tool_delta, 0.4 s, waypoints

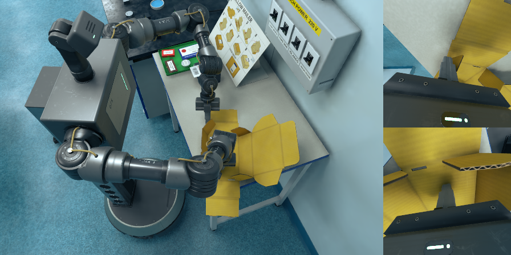R 70 1226 522, 1 100 7, -100 0 4, 0. L 13 1191 748, -2 91 -42, 100 0 -6, 0. Base. Camera 2121, -5 86 51, 100 5 0

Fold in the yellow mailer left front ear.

R501497516500498500500 L451536517500500500501 B500500500
